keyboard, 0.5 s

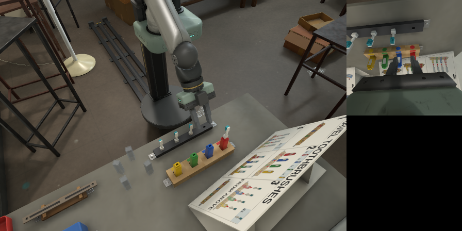R 67 579 428, 25 86 -44, 87 0 50, 34. Camera 688, -4 78 62, 100 6 0

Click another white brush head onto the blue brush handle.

> a34 f47 w15
